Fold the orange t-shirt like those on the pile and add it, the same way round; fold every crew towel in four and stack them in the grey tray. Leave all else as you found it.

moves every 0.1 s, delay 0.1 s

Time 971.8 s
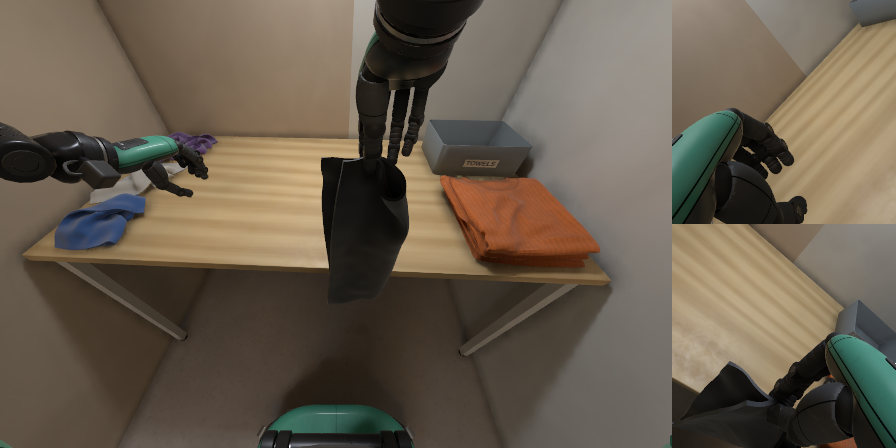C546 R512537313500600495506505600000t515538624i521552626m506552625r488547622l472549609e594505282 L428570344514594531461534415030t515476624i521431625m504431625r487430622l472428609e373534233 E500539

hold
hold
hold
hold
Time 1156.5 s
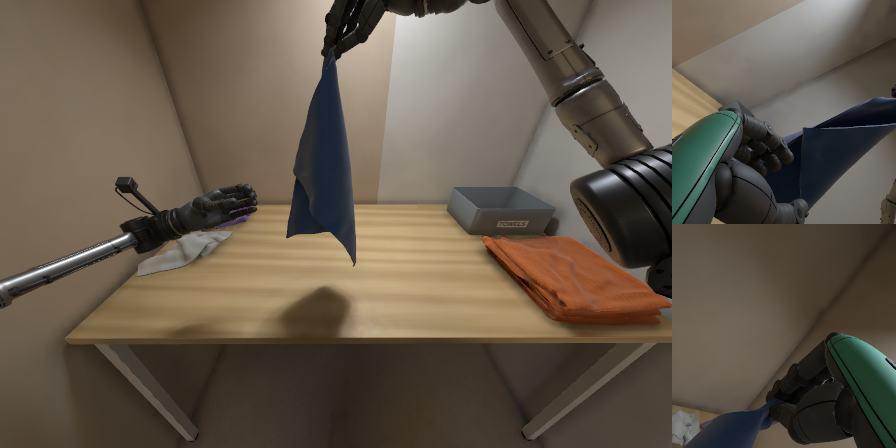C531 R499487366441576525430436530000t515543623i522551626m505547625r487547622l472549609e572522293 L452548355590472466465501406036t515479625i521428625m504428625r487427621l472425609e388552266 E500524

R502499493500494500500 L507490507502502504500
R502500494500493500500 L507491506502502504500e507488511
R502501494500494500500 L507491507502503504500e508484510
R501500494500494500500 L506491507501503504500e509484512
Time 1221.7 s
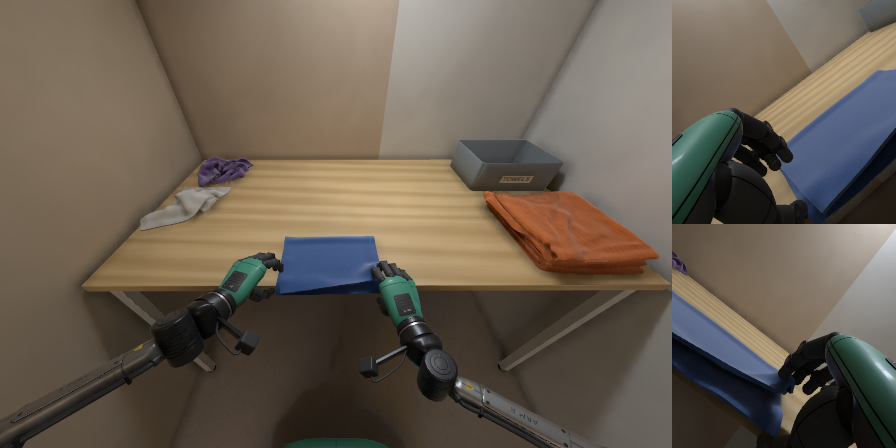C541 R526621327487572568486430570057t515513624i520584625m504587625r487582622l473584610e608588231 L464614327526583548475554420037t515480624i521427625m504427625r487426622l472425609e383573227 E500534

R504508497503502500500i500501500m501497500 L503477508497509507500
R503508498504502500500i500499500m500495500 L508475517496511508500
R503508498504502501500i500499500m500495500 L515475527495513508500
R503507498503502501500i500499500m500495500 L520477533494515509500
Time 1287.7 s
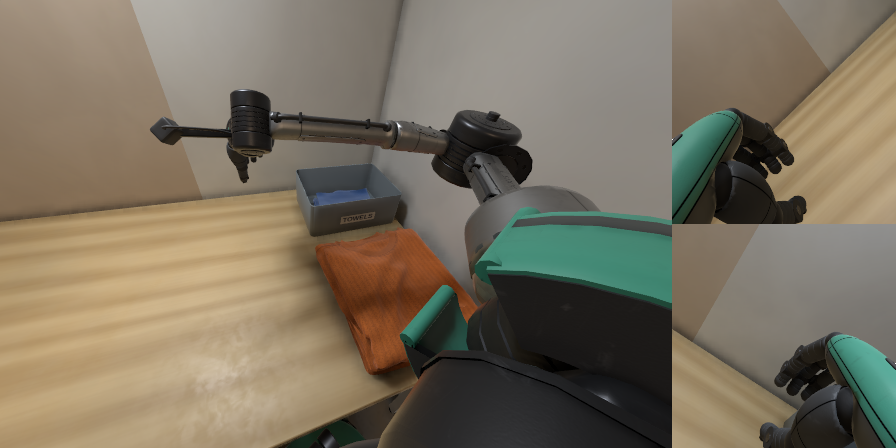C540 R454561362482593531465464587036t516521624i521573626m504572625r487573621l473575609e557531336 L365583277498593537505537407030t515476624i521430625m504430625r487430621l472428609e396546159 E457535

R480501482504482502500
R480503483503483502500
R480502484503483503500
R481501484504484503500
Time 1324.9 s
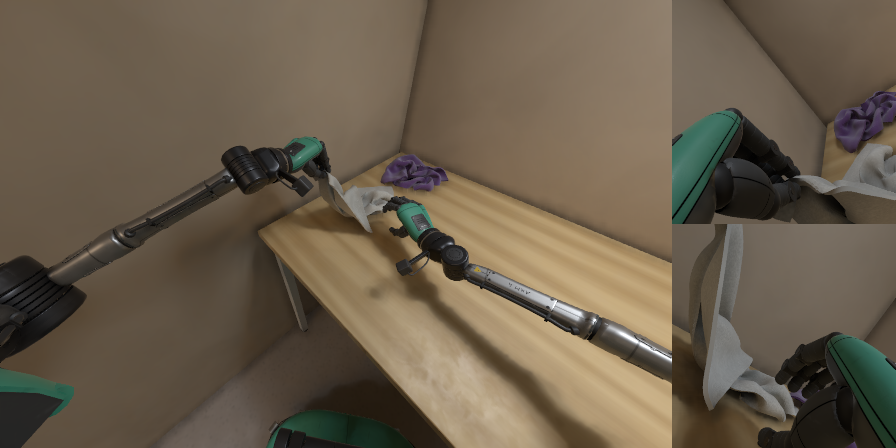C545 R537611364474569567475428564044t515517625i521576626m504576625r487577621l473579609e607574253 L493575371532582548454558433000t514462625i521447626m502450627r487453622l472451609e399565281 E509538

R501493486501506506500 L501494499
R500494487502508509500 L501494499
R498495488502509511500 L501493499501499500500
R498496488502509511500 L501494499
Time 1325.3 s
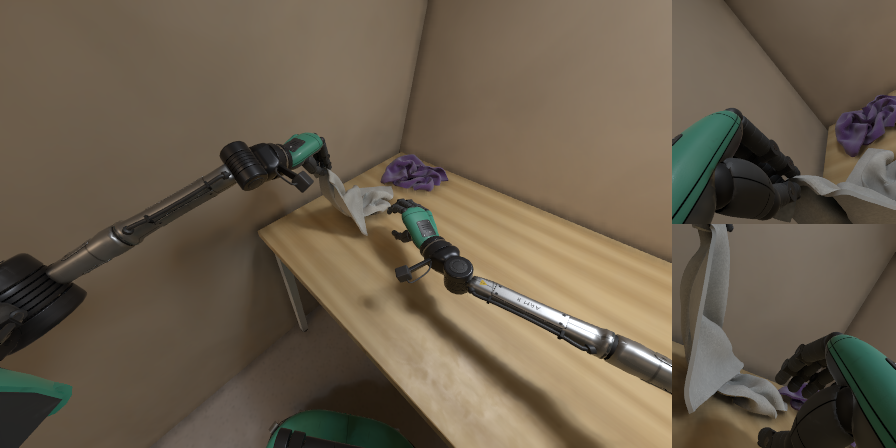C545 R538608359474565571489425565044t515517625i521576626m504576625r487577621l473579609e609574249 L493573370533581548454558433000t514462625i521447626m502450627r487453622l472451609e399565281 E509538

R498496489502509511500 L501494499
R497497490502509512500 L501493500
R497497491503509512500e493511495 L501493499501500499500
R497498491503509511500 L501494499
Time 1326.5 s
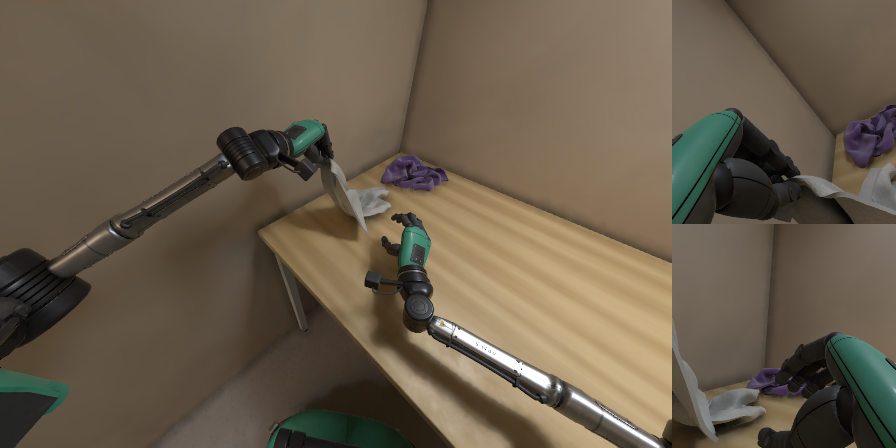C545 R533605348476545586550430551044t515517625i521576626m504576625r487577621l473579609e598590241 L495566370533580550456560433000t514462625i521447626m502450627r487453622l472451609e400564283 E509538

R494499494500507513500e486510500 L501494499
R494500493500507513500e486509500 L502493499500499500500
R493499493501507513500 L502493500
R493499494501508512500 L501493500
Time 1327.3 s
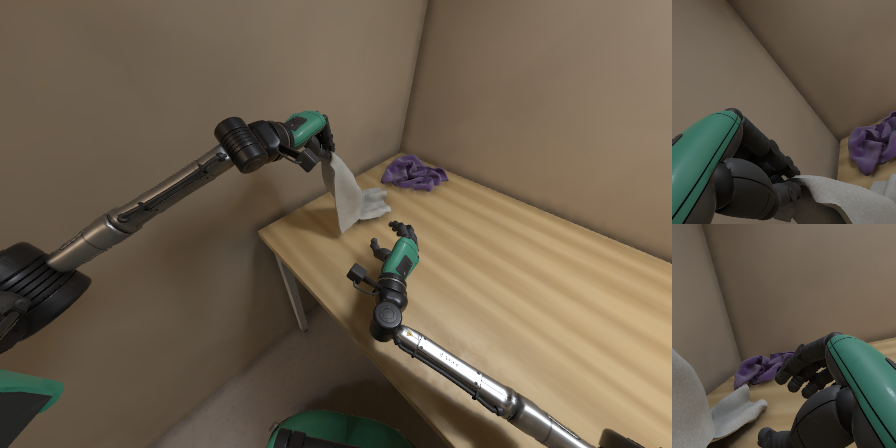C545 R528604344480537591579452537044t515517625i521576626m504576625r487577621l473579609e586598239 L495561370533579552457561434000t514462625i521447626m502450627r487453622l472451609e401563284 E509538

R496500497501504507500 L501497499
R497500498500503506500 L501497500
R497499499500502504500
R498499499500501502500
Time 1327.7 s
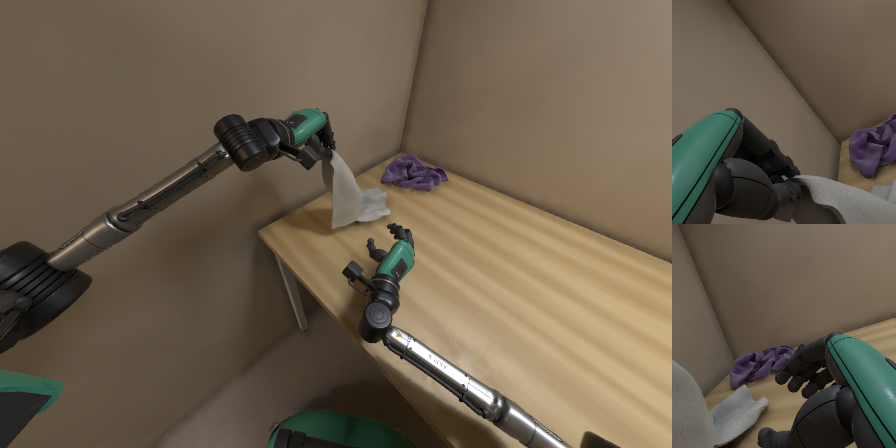C545 R527604343481534592585458533044t515517625i521576626m504576625r487577621l473579609e581600239 L496560369534579552457562434000t514462625i521447626m502450627r487453622l472451609e401562284 E509538

L500499499
R500500499
hold
hold
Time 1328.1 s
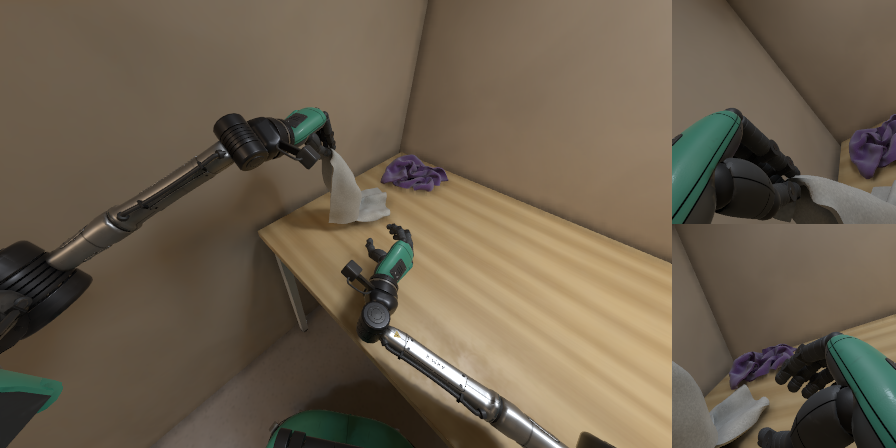C545 R526604343481534592586460532044t515517625i521576626m504576625r487577621l473579609e580600239 L496560369534579552457562434000t514462625i521447626m502450627r487453622l472451609e401562284 E509538

hold
hold
hold
hold
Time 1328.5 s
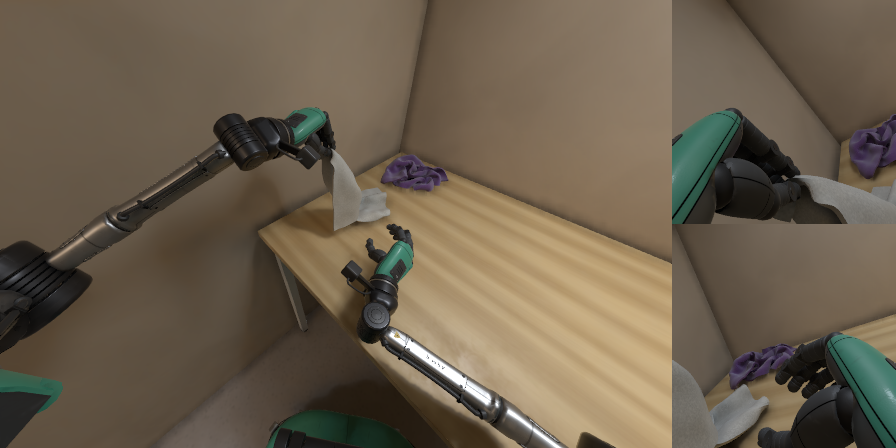C545 R526604343481534592586460532044t515517625i521576626m504576625r487577621l473579609e580600239 L496560369534579552457562434000t514462625i521447626m502450627r487453622l472451609e401562284 E509538

hold
hold
hold
hold
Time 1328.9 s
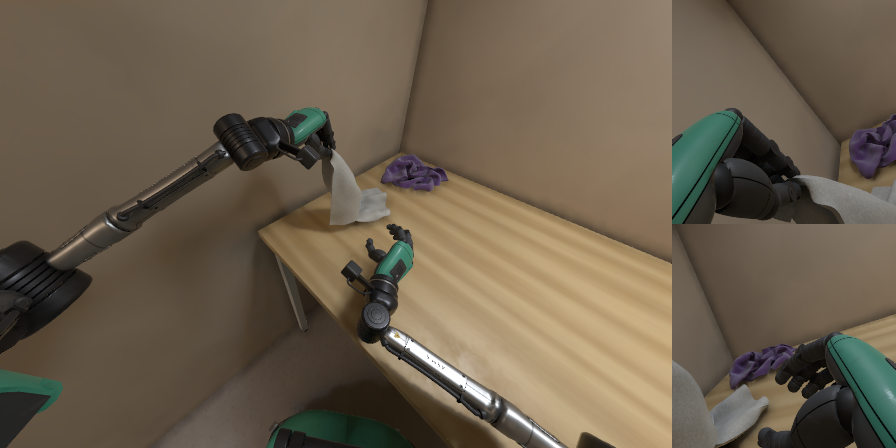C545 R526604343481534592586460532044t515517625i521576626m504576625r487577621l473579609e580600239 L496560369533579552457562434000t514462625i521447626m502450627r487453622l472451609e401562284 E509538

hold
hold
hold
hold
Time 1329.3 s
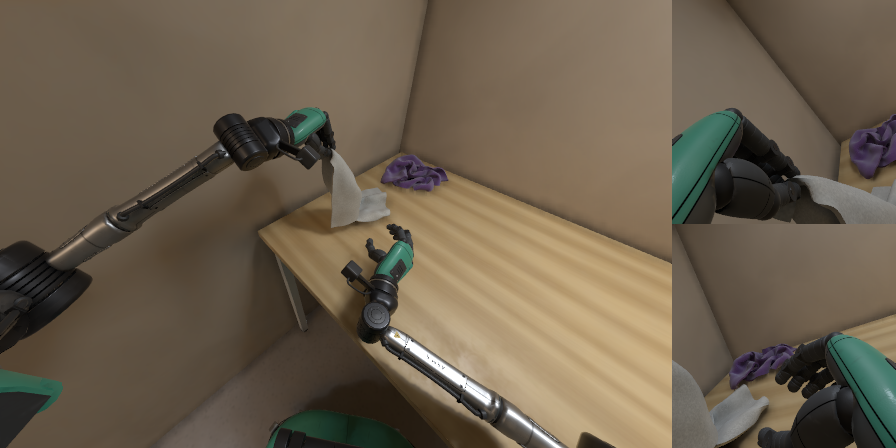C545 R526604343481534592586460532044t515517625i521576626m504576625r487577621l473579609e580600239 L496560369533579552457562434000t514462625i521447626m502450627r487453622l472451609e401562284 E509538

hold
L500499500500499500500
hold
L501499500500498500500
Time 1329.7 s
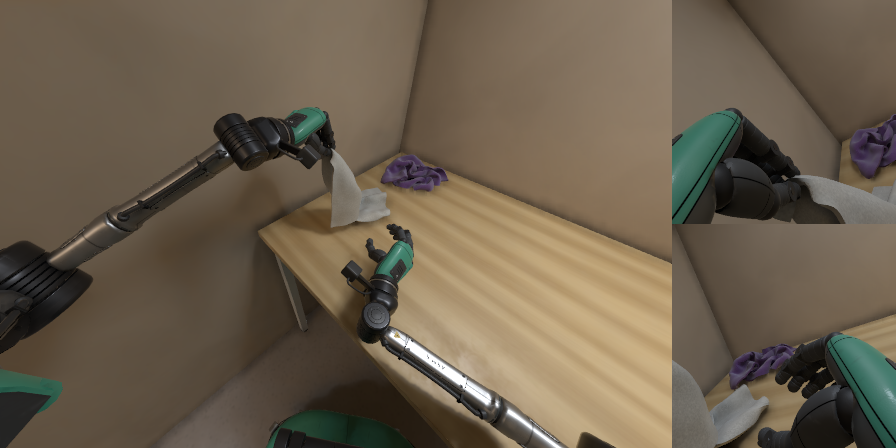C545 R526604343481534592586460532044t515517625i521576626m504576625r487577621l473579609e580600239 L496560370533579552458562433000t514462625i521447626m502450627r487453622l472451609e401562284 E509538

L502499499500497500500
L503498499500496500500
L503497499500496500500
L504497499500495500500
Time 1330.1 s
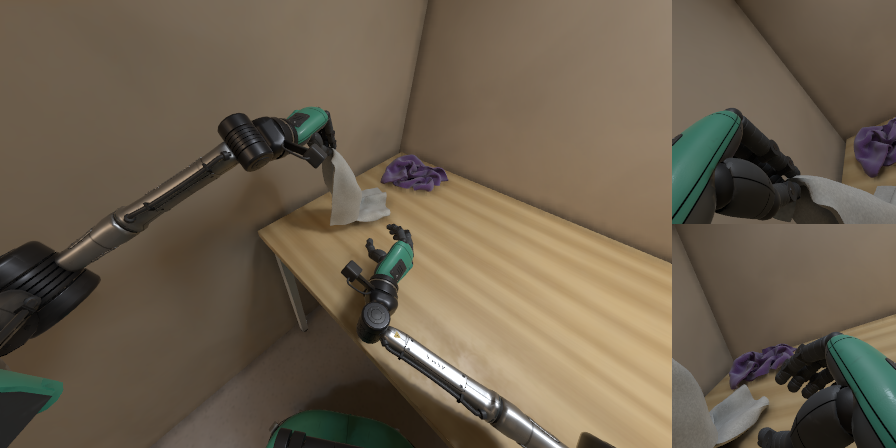C545 R526604343481534592586460532044t515517625i521576626m504576625r487577621l473579609e580600239 L497559369531579553461561432000t514462625i521447626m502450627r487453622l472451609e403563285 E509538

L505497499500494500500
L506497499500493500500
L506496499500492500500
L506495498500491500500
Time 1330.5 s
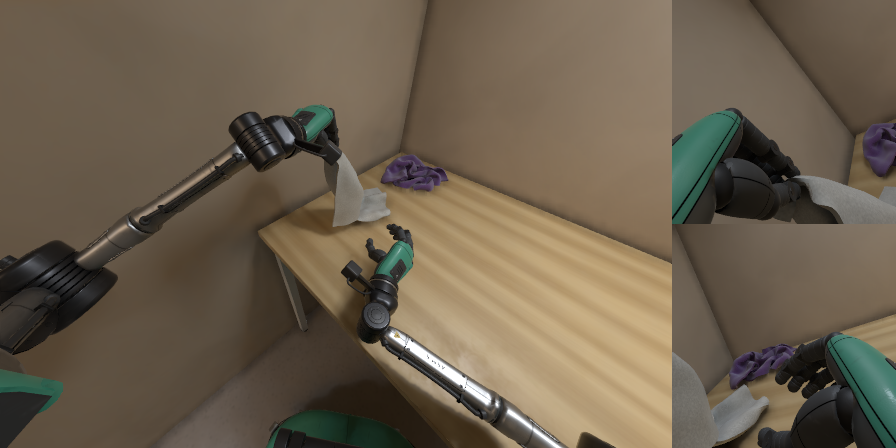C545 R526604343481534592586460532044t515517625i521576626m504576625r487577621l473579609e580600239 L498558369526579556467561428000t514462625i521447626m502450627r487453622l472451609e406565287 E509538

L507495498500490500500
L507495498500490500500
L508495499500490500500
L508495499499490501500
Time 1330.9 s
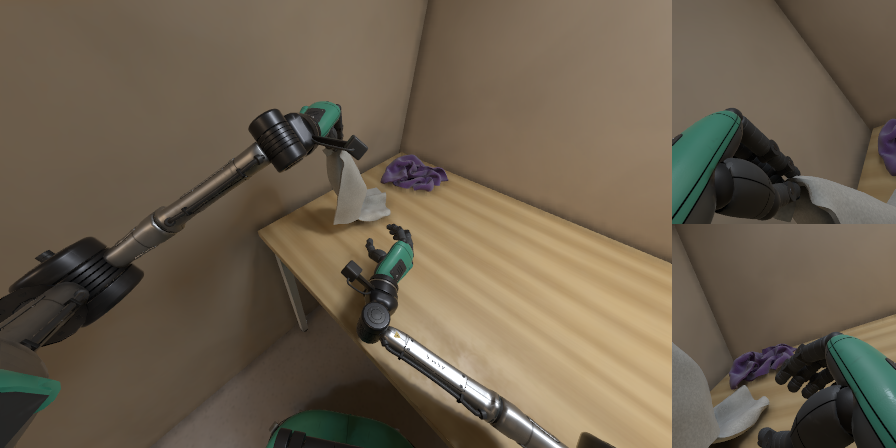C545 R526604343481534592586460532044t515517625i521576626m504576625r487577621l473579609e580600239 L501556369518579559477561424000t514462625i521447626m502450627r487453622l472451609e413567290 E509538

L508495498499490501500
L508495498500490500500
L508495499500490500500
L507495499500490500500
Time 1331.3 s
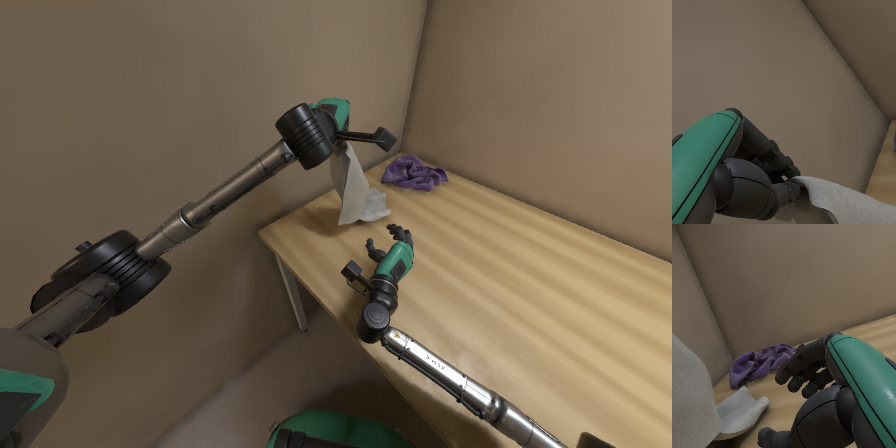C545 R526604343481534592586460532044t515517625i521576626m504576625r487577621l473579609e580600239 L504554368510579560488561422000t514462625i521448626m502450627r487453622l472451609e421568294 E509538

L507495498500490500500e520495509
L508496498500490501500
L508494498500490501500
L508495499499490500500
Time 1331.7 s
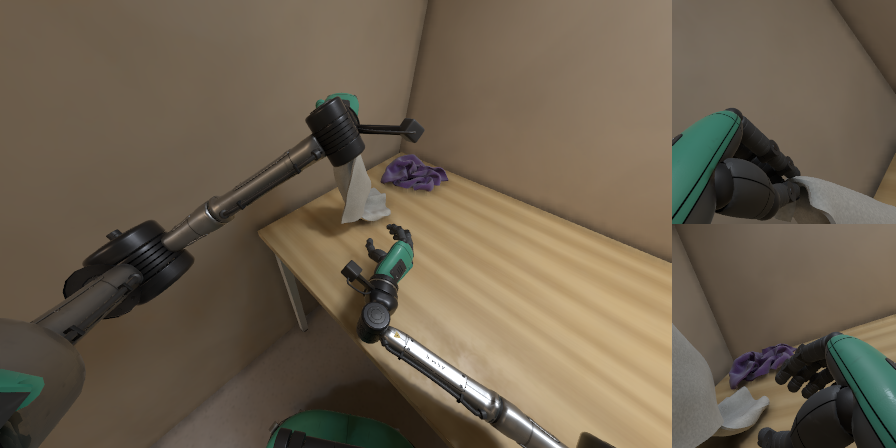C545 R526604343481534592586460532044t515517625i521576626m504576625r487577621l473579609e580600239 L506552368501580561499561420000t513462625i521448626m502450627r487453622l472451609e430566298 E509538

L508495499499489500500m503509495
L508496498500490500500
L509495498500490500500
L508495498500490500500
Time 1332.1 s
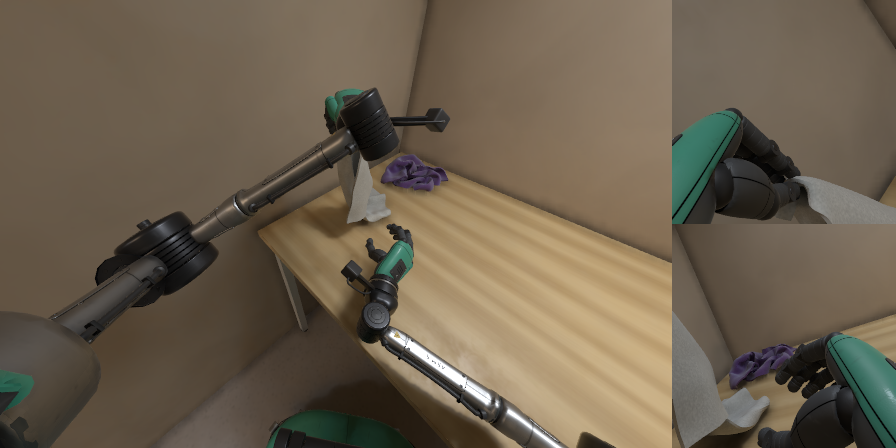C545 R526604343481534592586460532044t515517625i521576626m504576625r487577621l473579609e580600239 L509551368493580560509560421000t514462625i521448626m504449627r487453622l472451609e439564300 E509538

L508495498500490500500
L508495498500490500500
L508495499499490500500
L508495499499490500500
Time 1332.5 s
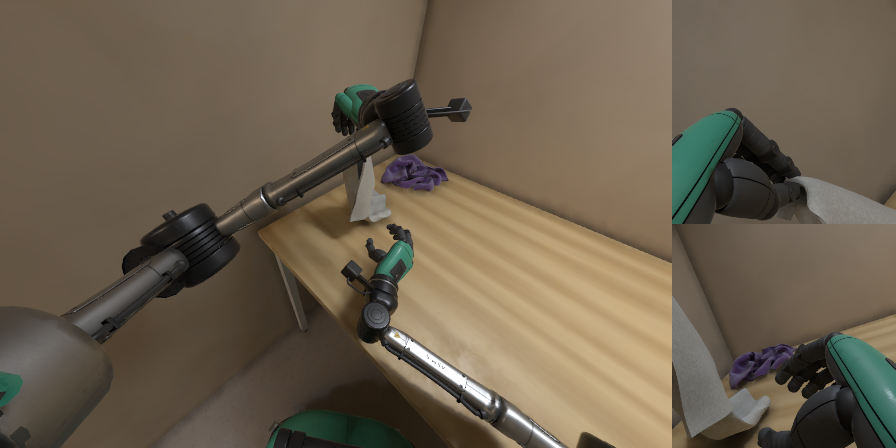C545 R526604343481534592586460532044t515517625i521576626m504576625r487577621l473579609e580600239 L512549367484580558522560423000t513462625i521448626m504449627r487453622l472451609e449562302 E509538

L508496498500490500500
L509495498500490500500
L508495498500490500500
L508495499500491500500e518485501
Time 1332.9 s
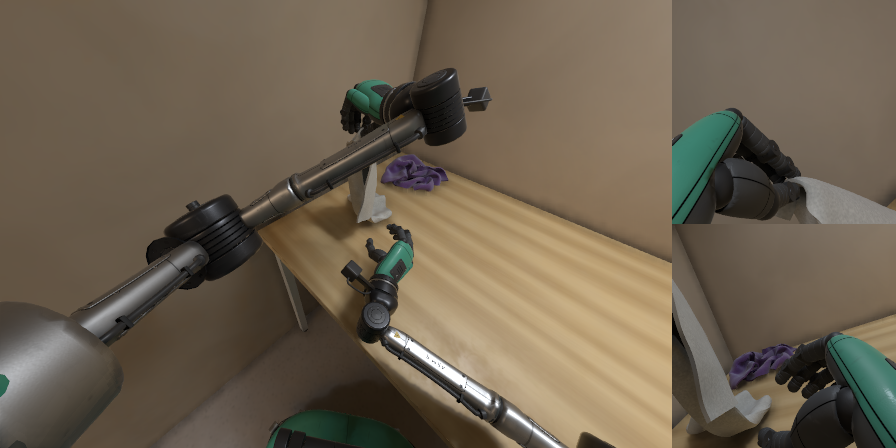C545 R526604343481534592586460532044t515517625i521576626m504576625r487577621l473579609e580600239 L515547367477580555531559426000t513462625i521448626m504449628r487453622l472451609e458558302 E509538

L507496499500492500500
L506496499500492500500t504473489i499516493m501511494e520495496
L505497499500493500500t504474489e524506491
L505498499499494500500t504475490i497514494m500511494e522508490
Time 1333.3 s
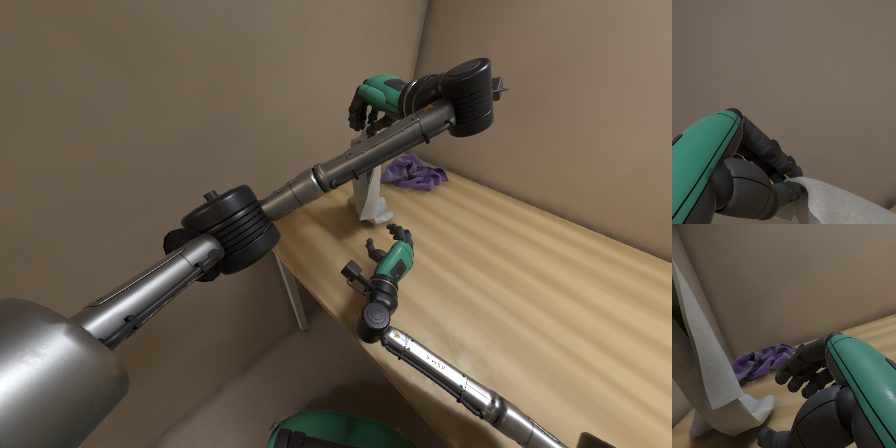C545 R526604343481534592586460532044t515517625i521576626m504576625r487577621l473579609e580600239 L518545366470581551541559431000t514462625i526450626m505448628r487453622l472451609e466554302 E509538

L504499499500495500500t503475490e517505492
L503498499500496500500e512502494
L502499499e509501496
L501499499500498500500i495512495m503510495e506501497
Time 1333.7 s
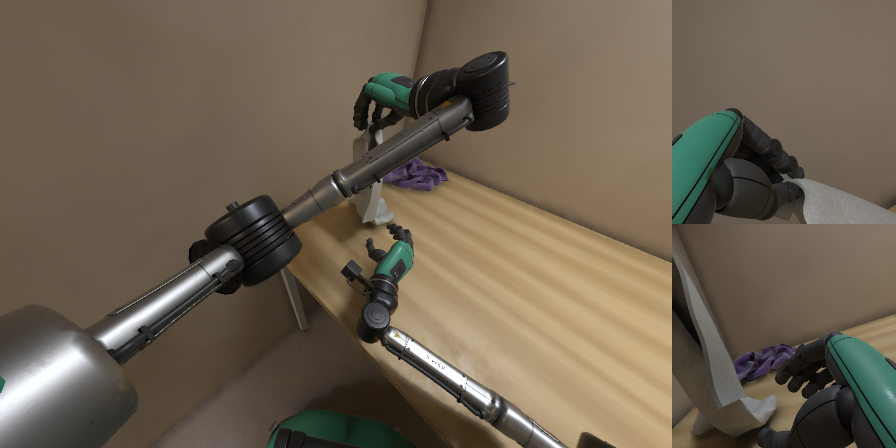C545 R526604342481534592586460532044t515517625i521576626m504576625r487577621l473579609e580600239 L519545366467581548546559433000t513461625i525451625m502449627r487453622l472451609e473556298 E509538

hold
L501499500
hold
hold
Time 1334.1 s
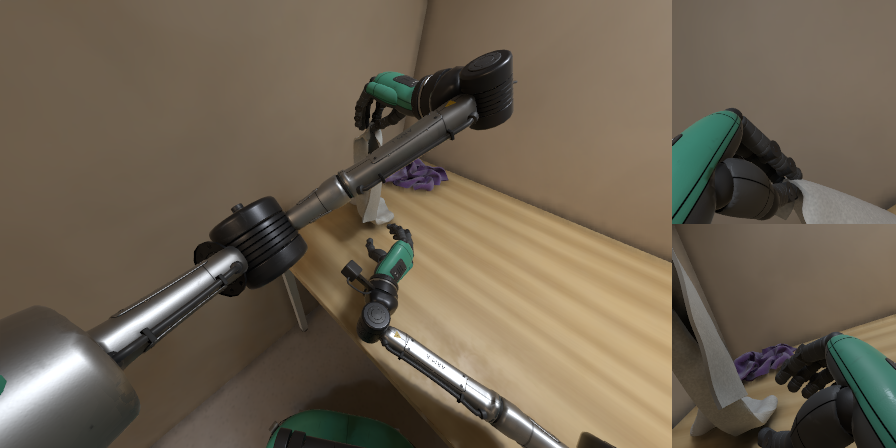C545 R526603342481534592586460532044t515517625i521576626m504576625r487577621l473579609e580600239 L519545366466581548547559434000t512461625i522450625m504449627r487453622l472451609e475556298 E509538

hold
hold
hold
hold
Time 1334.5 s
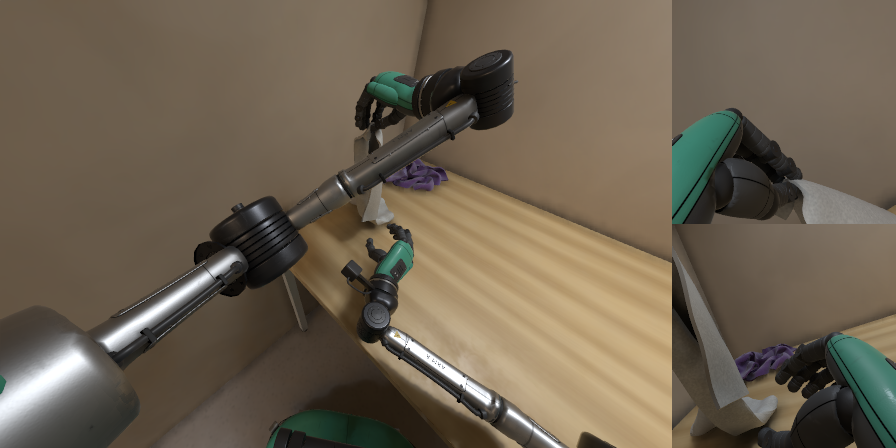C545 R526603342481534592586460532044t515517625i521576626m504576625r487577621l473579609e580600239 L519544366466581548547559434000t512461625i522450625m504449627r487453622l472451609e475556298 E509538

hold
hold
hold
hold
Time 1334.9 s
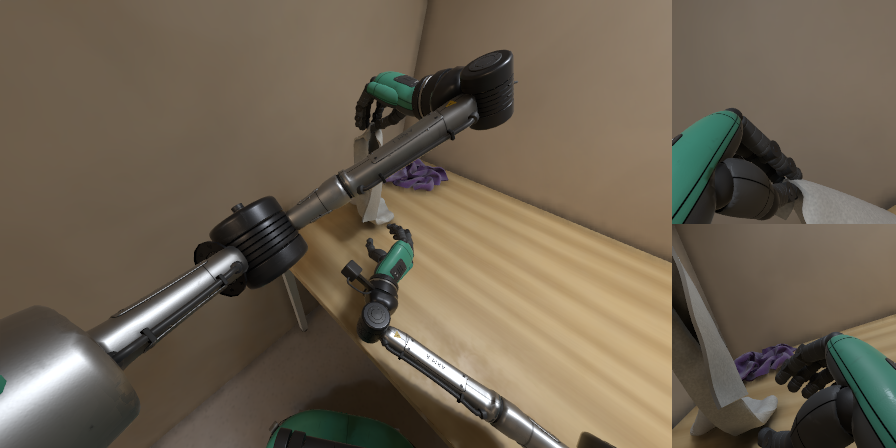C545 R526603342481534592586460532044t515517625i521576626m504576625r487577621l473579609e580600239 L519544366466581548547559434000t512461625i522450625m504449627r487453622l472451609e475556298 E509538

hold
hold
R498498499500502501500
R496496498500504502500
R491494497501506503500
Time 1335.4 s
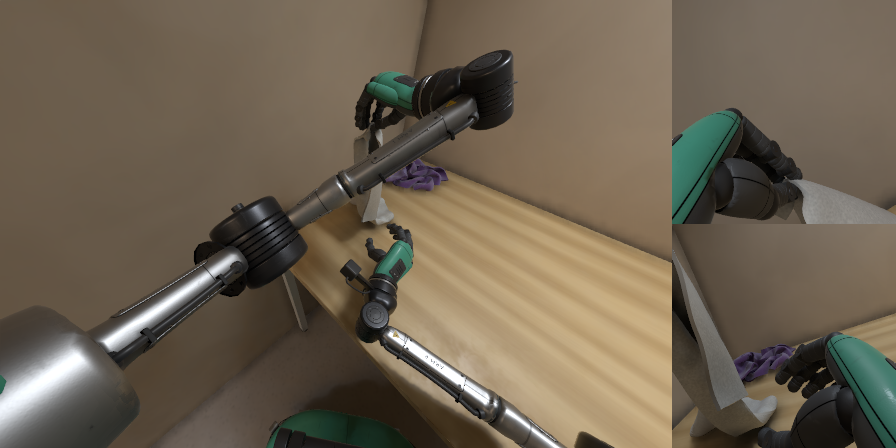C545 R526603342482534592586460532044t515517625i521576626m504576625r487577621l473579609e580601239 L519544366466581548547559434000t512461625i522450625m504449627r487453622l472451609e475556298 E509538

R488492497502509503500
R486491498502511504500e471504510
R486490500501512505500
R486490503502512506500
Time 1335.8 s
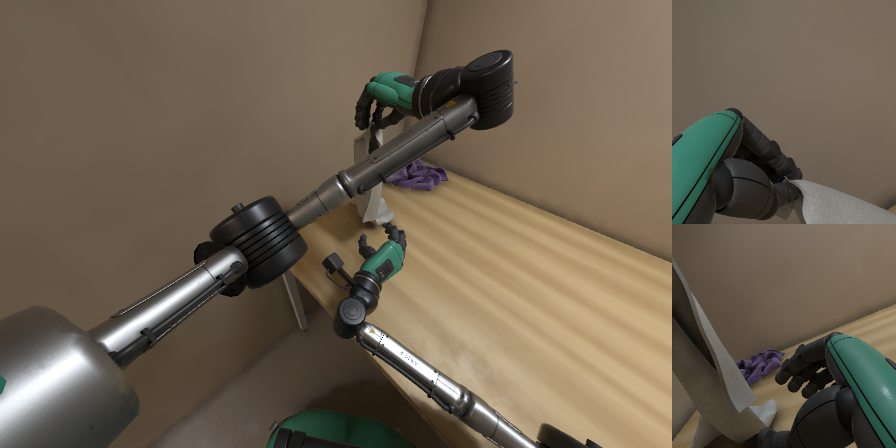C545 R522600341493531595592465518044t515517625i521576626m504576625r487577621l473579609e571603241 L519544366466581548547559434000t512461625i522450625m504449627r487453622l472451609e475556298 E509538

R487491505503512505500
R487492507503512505500
R488492508503511505500
R492493510503508504500e478492516
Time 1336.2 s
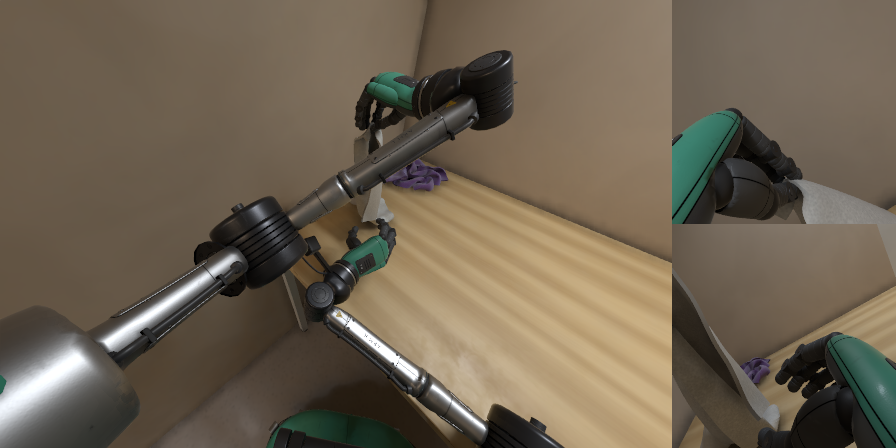C545 R517597343505528596596471503044t515517625i521576626m504576625r487577621l473579609e557602246 L519545366466581548547559434000t512461625i522450625m504449627r487453622l472451609e475556298 E509538

R499495511502506503500e490491516
R504496511e500493514
R506497509e505495510
R505499505
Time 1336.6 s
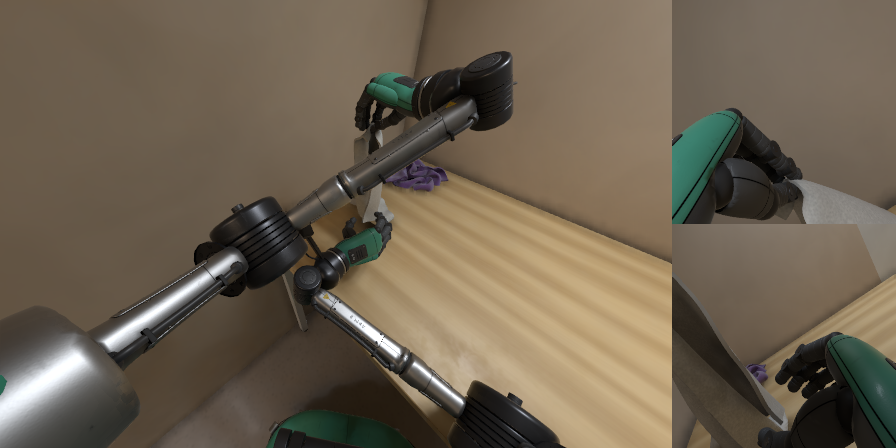C545 R516594348513525596597475493044t515517625i521576626m504576625r487577621l473579609e551599252 L519545366466581548547559434000t512461625i522450626m504449627r487453622l472451609e475556298 E509538

hold
hold
hold
R501500501t500503500i500498500m500499500r500497500l500497500
R502500502t500510498i500495499m500498499
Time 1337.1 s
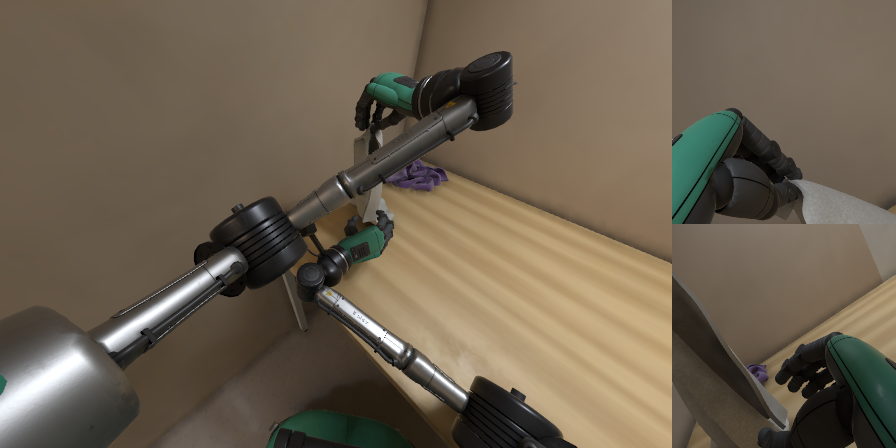C545 R518594349513526596597475494044t515517625i521576626m504576625r487576621l473578609e552599253 L519545366466581548547559434000t512461625i522450626m504449627r487453622l472451609e475556298 E509538

R505500503t500503500i500498500m500499500l500498500
R507499504m500498500
R508499505i500501500
R508499505
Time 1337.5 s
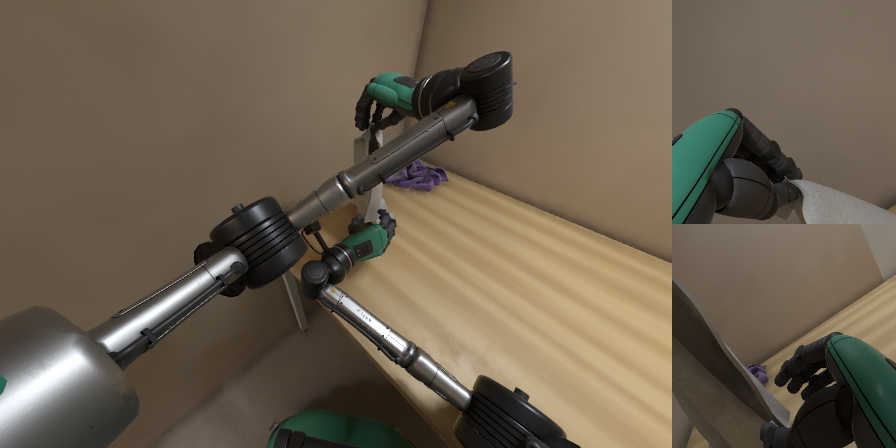C545 R519594350513526596597475494037t515522624i521573626m504575625r487574621l473576609e553599254 L519545366466581548547559434000t512461625i522450625m504449627r487453622l472451609e475556298 E509538

R508500505
R508500504
R506500503
R504499502
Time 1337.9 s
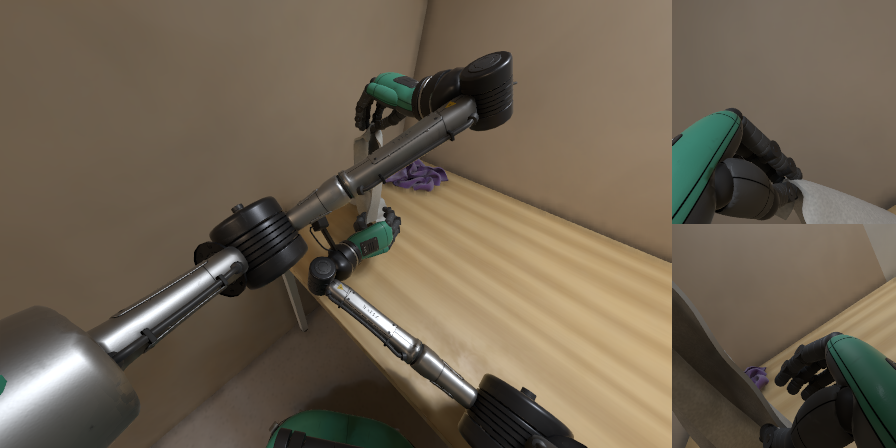C545 R523594352513526596597475494037t515521625i521573625m504573625r487574621l473576609e555598254 L519545366466581548547559434000t512461625i522450625m504449627r487453622l472451609e475556298 E509538

R502499501
hold
hold
hold
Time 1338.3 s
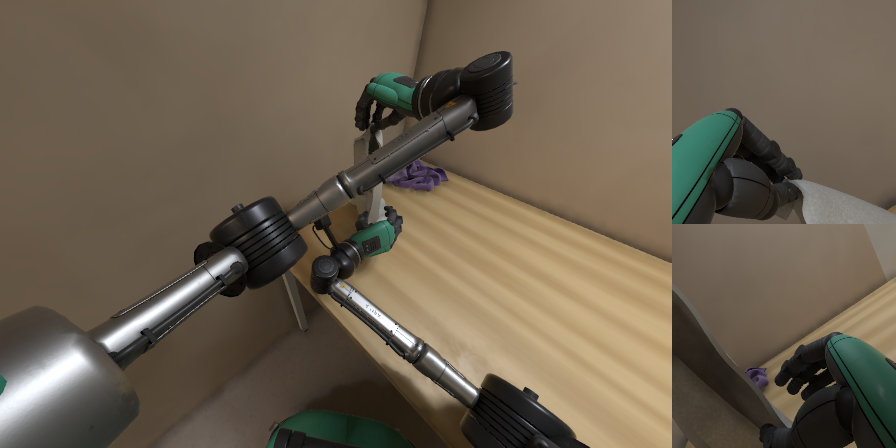C545 R524594353513526596597475494037t515521625i521573625m504573625r487574621l473576609e556598254 L519545366466581548547559434000t512461625i522450626m504449627r487453622l472451609e475556298 E509538

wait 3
R500500500t500504500i500498500m500498500r500498500l500497500
R499501501t500506500i500495500m500495500r500496500l500495500
R498501502r500496500l500495500
R498500502t500505500i500495500m500495500r500496500l500495500
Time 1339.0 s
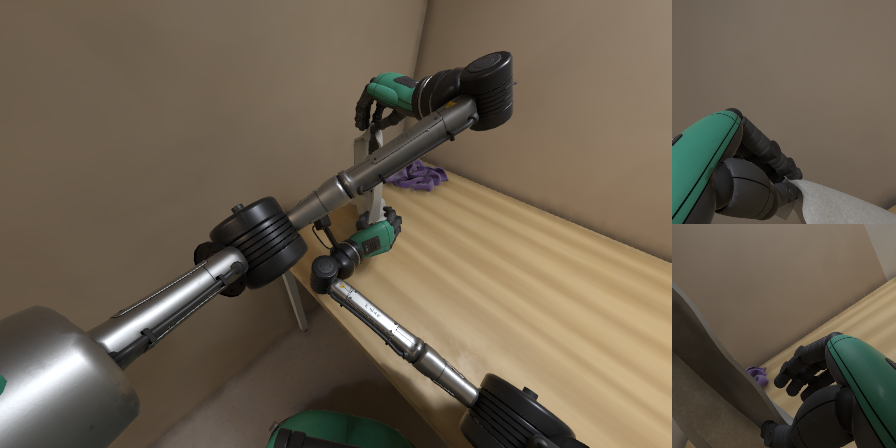C545 R523595353513526596597475494030t515525625i521570625m504570625r487571621l472572609e555598254 L519545366466581548547559434000t512461625i522450626m504449627r487453622l472451609e475556298 E509538

R498500501t500505500i500495500m500495500r500496500l500495500
R498501501t500505500i500495500m500495500r500496500l500495500
R498501501t500505500i500495500m500495500r500496500l500495500
R498501502t500505500i500495500m500495500r500496500l500495500
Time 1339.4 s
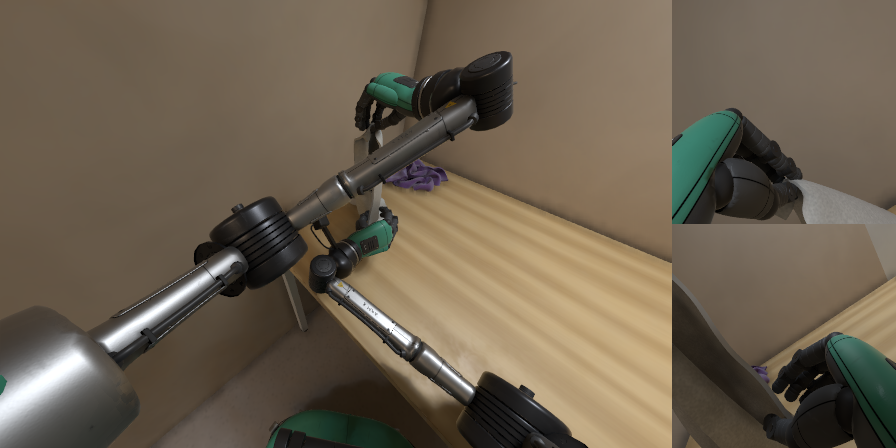C545 R523595354513526596597475494020t515530625i521565625m504565625r487567621l472567609e555598255 L519545366466581548547559434000t512461625i522450626m504449627r487453622l472451609e475556298 E509538

Rt500505500i500495500m500495500r500496500l500495500
R499501501t499505500i500495500m500495500r500496500l500495500
R499500501t499505500i500495500m500495500r500496500l500495500
Rt500505500i500495500m500495500r500496500l500495500
